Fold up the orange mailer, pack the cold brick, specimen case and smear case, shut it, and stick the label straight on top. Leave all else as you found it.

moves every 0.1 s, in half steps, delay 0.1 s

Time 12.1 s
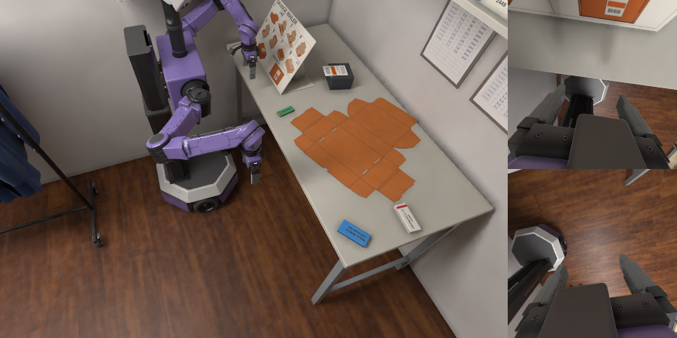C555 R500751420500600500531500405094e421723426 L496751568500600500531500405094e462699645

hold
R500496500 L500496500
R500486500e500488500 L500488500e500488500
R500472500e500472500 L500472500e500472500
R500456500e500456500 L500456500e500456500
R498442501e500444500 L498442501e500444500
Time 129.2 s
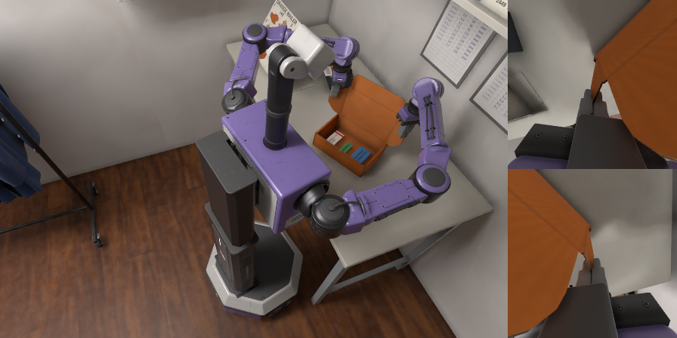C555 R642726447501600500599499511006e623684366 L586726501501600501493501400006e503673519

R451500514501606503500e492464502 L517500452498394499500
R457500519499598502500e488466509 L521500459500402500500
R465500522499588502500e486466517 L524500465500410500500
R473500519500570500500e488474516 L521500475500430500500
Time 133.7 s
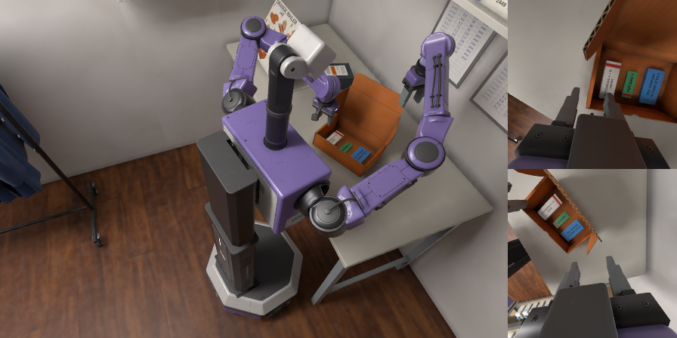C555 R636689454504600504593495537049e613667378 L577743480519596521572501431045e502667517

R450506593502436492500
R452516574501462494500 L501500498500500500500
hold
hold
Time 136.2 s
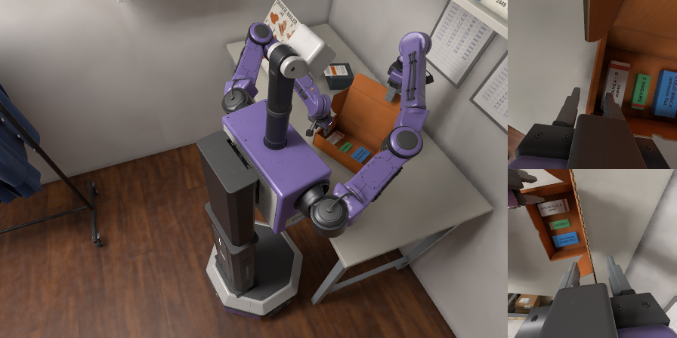C555 R631700471508599507569490571048e606674391 L577758480526593527572500430042e506673518

R500500500500500500497
L500500500500500500497
R500500500500500500497
L500500500500500500497
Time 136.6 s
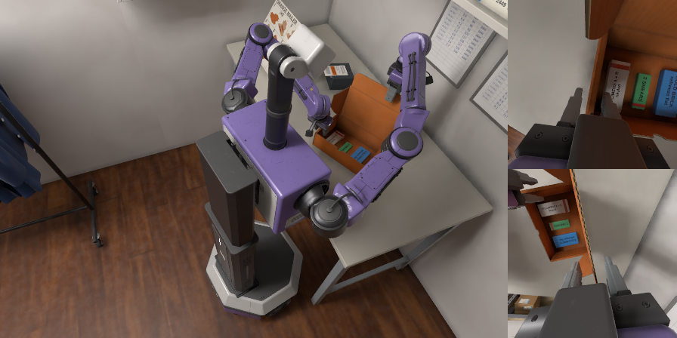C555 R630700471507599507569489571042e606674391 L577758480526593527572500430036e506674518

R500498500500500500497
L501498498500500500497
R500500500500500500497
L500500500500500500497
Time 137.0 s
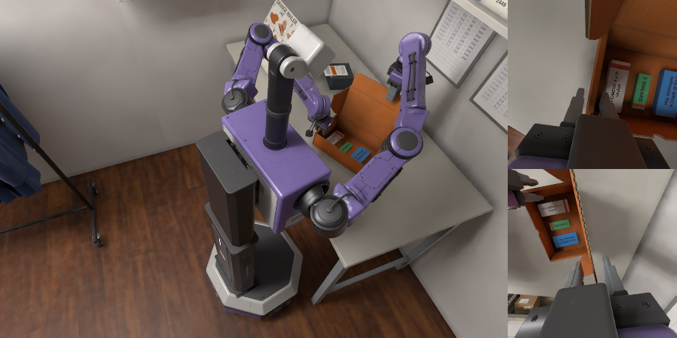C555 R630700471507599508569489571036e606674391 L577758480526593527572500430030e506674518

R498500499500500500497
L498500499500500500497
R501500498500500500497
L500500500500500500497
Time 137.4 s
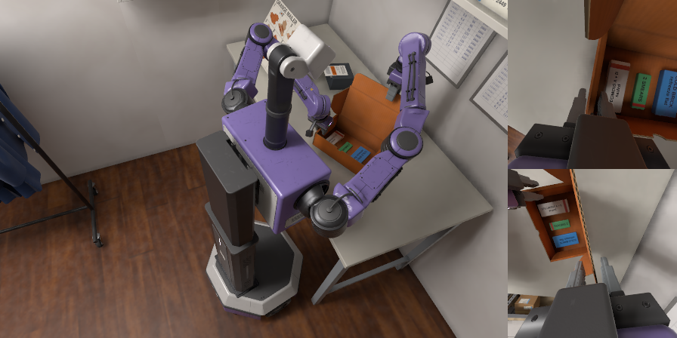C555 R630700471507599508569489571030e607674391 L577758480526593527572500430024e506673518

R500500500500500500497
L500500500500500500497
R500500500500500500497
L500498500500500500497
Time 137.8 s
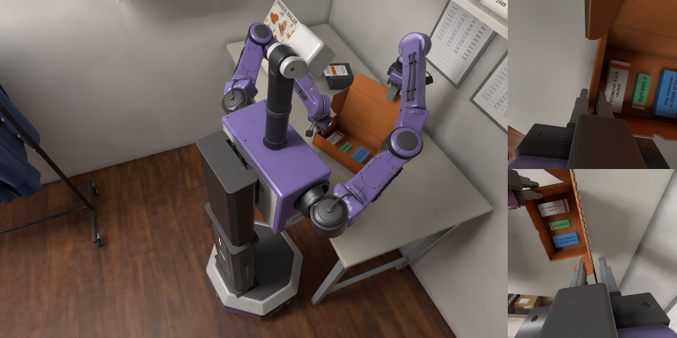C555 R630700471507599508569490571024e607674391 L577758480526593527572500430018e506673518

R500500500500500500497
L500500500500500500497
R500500500500500500497
L500500500500500500497
